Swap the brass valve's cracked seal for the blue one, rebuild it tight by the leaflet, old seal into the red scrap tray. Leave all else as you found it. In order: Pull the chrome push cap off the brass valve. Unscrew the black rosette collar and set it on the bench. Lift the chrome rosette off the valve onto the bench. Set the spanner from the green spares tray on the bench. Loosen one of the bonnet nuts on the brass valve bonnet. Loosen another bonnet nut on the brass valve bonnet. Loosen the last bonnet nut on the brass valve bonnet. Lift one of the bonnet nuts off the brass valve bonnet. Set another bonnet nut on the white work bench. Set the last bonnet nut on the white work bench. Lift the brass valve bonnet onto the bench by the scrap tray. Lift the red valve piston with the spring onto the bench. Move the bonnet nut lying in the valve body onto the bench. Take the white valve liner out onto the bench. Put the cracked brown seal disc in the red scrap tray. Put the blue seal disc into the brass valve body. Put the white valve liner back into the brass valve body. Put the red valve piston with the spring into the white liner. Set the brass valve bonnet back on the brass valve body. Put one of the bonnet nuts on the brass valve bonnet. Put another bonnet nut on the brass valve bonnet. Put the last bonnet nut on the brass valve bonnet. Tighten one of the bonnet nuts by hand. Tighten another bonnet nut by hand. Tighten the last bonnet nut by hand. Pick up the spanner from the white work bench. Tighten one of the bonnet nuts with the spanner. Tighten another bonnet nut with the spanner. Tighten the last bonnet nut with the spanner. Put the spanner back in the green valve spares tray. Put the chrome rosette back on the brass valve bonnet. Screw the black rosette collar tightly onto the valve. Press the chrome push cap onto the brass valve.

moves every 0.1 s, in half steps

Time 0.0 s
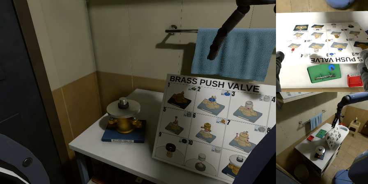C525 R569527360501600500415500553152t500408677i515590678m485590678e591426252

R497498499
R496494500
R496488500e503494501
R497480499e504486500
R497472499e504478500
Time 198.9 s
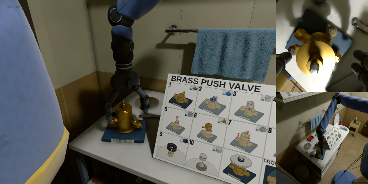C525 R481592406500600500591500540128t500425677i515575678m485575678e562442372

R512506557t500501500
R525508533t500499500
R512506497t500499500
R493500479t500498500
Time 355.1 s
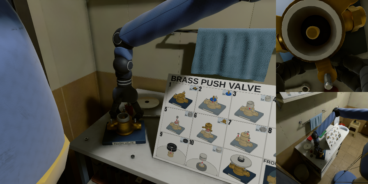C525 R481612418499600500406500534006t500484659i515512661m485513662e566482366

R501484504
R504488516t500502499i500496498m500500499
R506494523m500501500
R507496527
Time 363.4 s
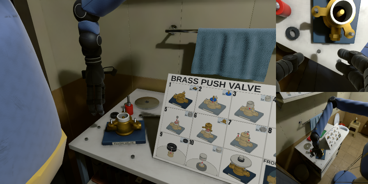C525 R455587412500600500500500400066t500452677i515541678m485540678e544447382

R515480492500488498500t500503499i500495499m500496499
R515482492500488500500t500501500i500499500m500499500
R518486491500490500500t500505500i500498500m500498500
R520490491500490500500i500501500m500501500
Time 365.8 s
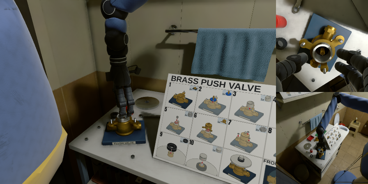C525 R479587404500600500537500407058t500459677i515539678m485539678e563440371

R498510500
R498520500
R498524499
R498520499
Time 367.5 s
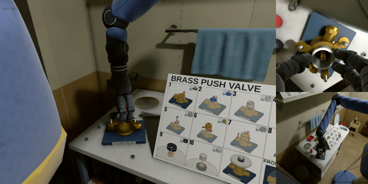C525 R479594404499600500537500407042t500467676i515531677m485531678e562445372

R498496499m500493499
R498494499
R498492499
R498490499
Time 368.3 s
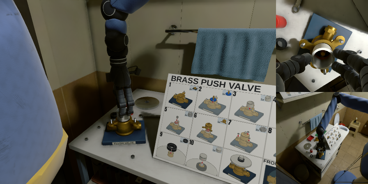C525 R479586404500600500537500407041t500467676i515531678m485531678e563440372

R496454501
R498468499
R498484499
hold
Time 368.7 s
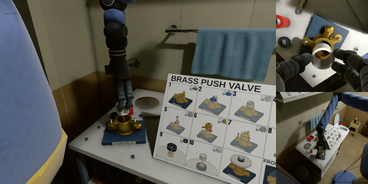C525 R479580404499600500537500407041t500467676i515531678m485531678e564435370

hold
hold
R508498508
R519498520
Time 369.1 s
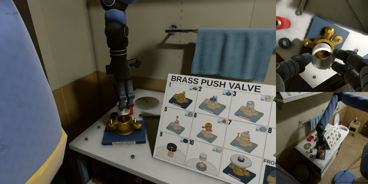C525 R480580405500600500537500407041t500467676i515531678m485531678e564435370

R536498537
R549498550e518494487
R558496562e518490487
R564496567502500500500
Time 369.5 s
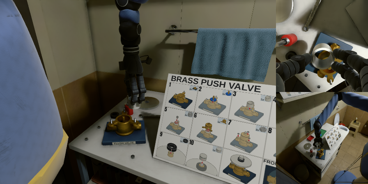C525 R492580417499600499537500407041t500467676i515531678m485531678e567434368

R569498572
R572502575
R572514575
R569532570e494528508
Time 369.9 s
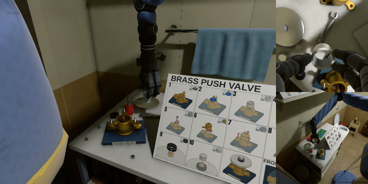C525 R508583433499600499537499407041t500467676i515531678m485531678e570435366

R560554561e485538514
R552568553e480556517
R542568543e490570511
R533558535e499576504
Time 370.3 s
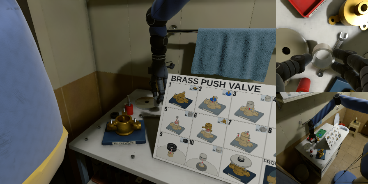C525 R519597445499600499537499407041t500467676i515531678m485531678e567445369

R519550518e500568500
R507542504
R500526502
R496518499501500498500t500507498i500495499m500494498
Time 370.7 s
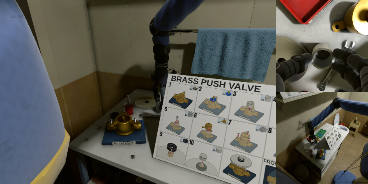C525 R522606447500600500537500407041t500467676i515531678m485531678e566455369

R495508497t500502500i500498500m500498500
Rt500499500i500501500m500501500
Rt500498500i500502500m500502500
Rt500497500i500503500m500504500
Rt500496500i500504500m500505500
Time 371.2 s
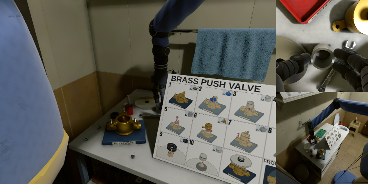C525 R521607447500600500537500407046t500465676i515533678m485533678e566456370

Rt500495500i500506500m500506500
Rt500496500
hold
hold
Rt500499500
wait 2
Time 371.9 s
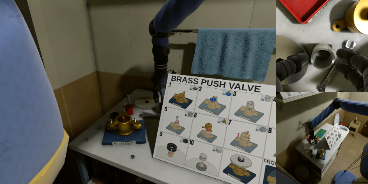C525 R521607447500600500537500407057t500460676i515539678m485539678e566456370

R496476499
R493458496t500504500i500496500m500496500
R484452485498500500500t500511500i500488500m500488500
R472456472494500501500t500511500m500488500
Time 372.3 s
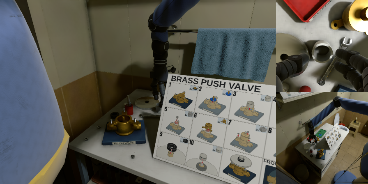C525 R520600445500600500537500407049t500464676i515535678m485535678e568452369

R463452466493500504500t500511500i500488500m500488500
R457450459491500504500t500511500i500488500m500488500
R454450456491500504500t500501500i500499500m500499500
R449454453489498505500t500504499i500497499m500496499
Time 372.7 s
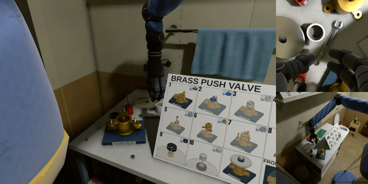C525 R512590437497600495537496407023t500476676i515522678m485522678e570445367

R443468446489500505500t500504500i500496500m500496500e493486504
R441482443488500503500t500504499i500496499m500496499
R441490443488500503500t500505499i500495499m500495499
R441494442489500505500t500499500i500501500m500499500
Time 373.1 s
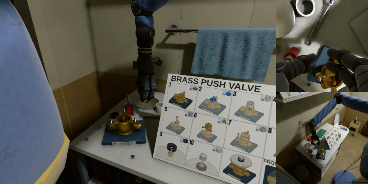C525 R499585425495599487538490408016t500480675i515519677m485518677e569443368

R441498443491500504500t500502500i500499500m500498500
R443498442491498504500t500500501i500500501m500501501
R445498445491498504500t500501500i500499500m500499500
R449498451491500504500t500500501i500499501m500501501
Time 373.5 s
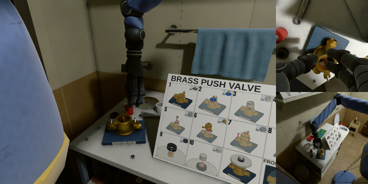C525 R487585413492598481539486409015t500480676i515519678m485518678e567446369

R454498456493500504500t500502500i500499500m500497500e488510509
R460500462494500501500t500500501m500501500
R469498473494500501500
R478500477m500501500
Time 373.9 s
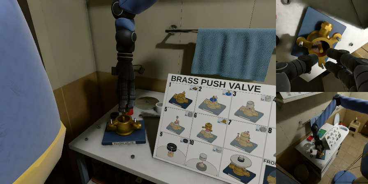C525 R479585404490597476539482410014t500481677i515518678m485518678e565447370

R489496488
R495498495
hold
hold
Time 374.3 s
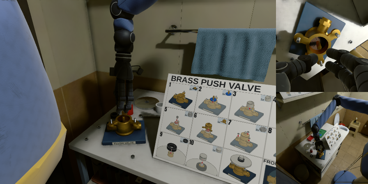C525 R478585403490596476539482410015t500480677i515518678m485518678e565448370

R496510499
R496524499
R498534499
R498536499500500500500
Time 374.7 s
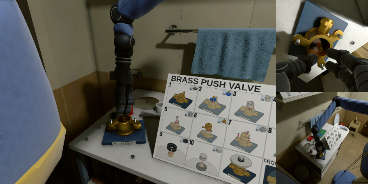C525 R477590403490596476539481410015t500480677i515518678m485518678e564451371

R498530499
R500520498
hold
Rt500496501
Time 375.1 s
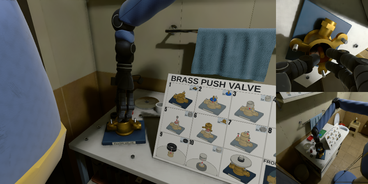C525 R478595403489596475539481410011t500484675i515517677m485518678e563455371

R496500499i500501501
Rt500502501i500497501m500495500
hold
Rt500502501i500496500m500495500
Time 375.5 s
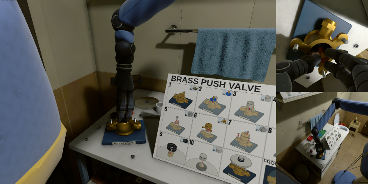C525 R477595403490596476539481410006t500486676i515515678m485514678e563455371

Rt500498501i500495500m500495500
Ri500499500m500495500
Rm500495500
Rt500501500i500497499m500500499
Rt500504499i500495498m500499499
Rt500507498i500493498m500497498
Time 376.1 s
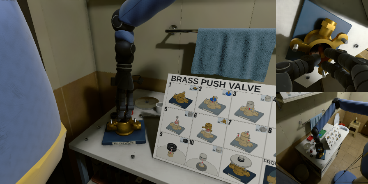C525 R477595403490596475539481410003t500486676i515514679m485509677e563455371

Rt500507497i500493497m500496498
Rt500504498i500494498m500498499
Rt500501500i500495499m500501501
hold
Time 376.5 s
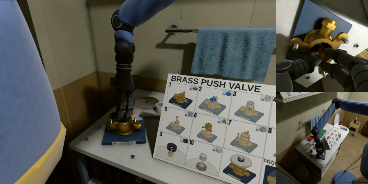C525 R477595403490596475539481410000t500487676i515513678m485507676e563455371

R498494499
R498494499t500503499i500496498
R498492499t500503499
R498484499
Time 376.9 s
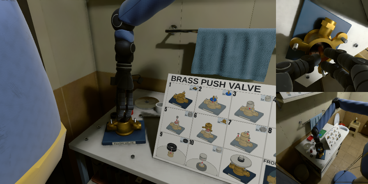C525 R477594403490596475539481410001t500487676i515513679m485508677e564454371

R498472500
R498460500
R498446499
R495446497
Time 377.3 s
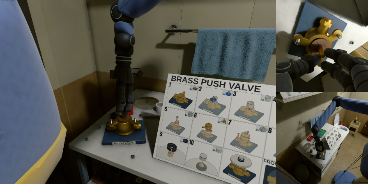C525 R478586403490596476539482410001t500487676i515513678m485508677e565449370

R496456499e504470499
R498474499
hold
R498496500
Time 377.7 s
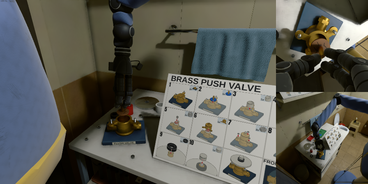C525 R477580403490596476539482410001t500487676i515513678m485508677e566445370

hold
hold
R508498508500510500500
R523498519500522502500
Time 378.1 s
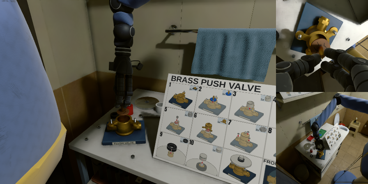C525 R478580404489596476536481409001t500487676i515513678m485508677e567445369

R546498538501538504500
R565498554501554504500
R578498565501568506500
R583498570501574506500t500504498m500499499e573534437
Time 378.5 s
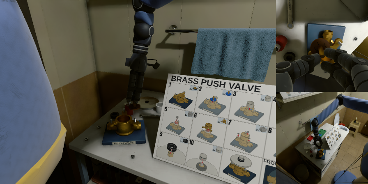C525 R491580415477596483500482402001t500487676i515513678m485508677e580450359

R588498575503578505500t500505498i500495498e568530434
R590498575505580505500i500494498m500498499
R590496575507582502500t500505498
R590500573507582502500t500506497i500493497m500498499
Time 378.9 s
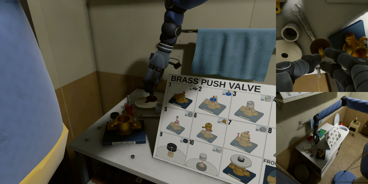C525 R512580432469595501444483419000t500488676i515513678m485506676e593457346

R588498573509582502500
R587502571508582500500i500492498e530534456
R583514570510582500500e518536471
R576530568510580498500e506546482
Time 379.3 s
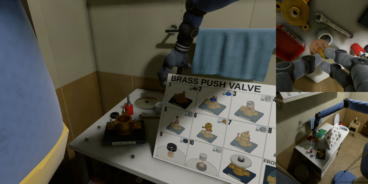C525 R532582449475594524407485465000t500489675i515514679m485505676e600464337

R568538559508574498500e495546497
R558536554507566496500e487546505
R546530546507556494500e483542508
R536524537507546494500e481532515
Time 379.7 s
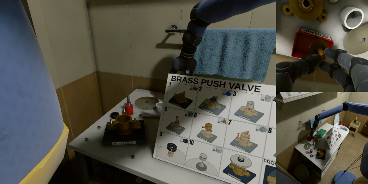C525 R547590461492593536402486514000t500489675i515514679m485505675e598473337

R525518527505534497500e483524514
R517510518503524497500e485516514
R507504511501512498500
R499500502501504498500t500504499i500492497m500500501
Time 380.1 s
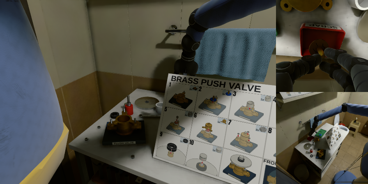C525 R552593466500592538406487532000t500489675i515514679m485505675e595476339

Rt500501500i500494497m500502501
Rm500503501
Ri500495498
hold
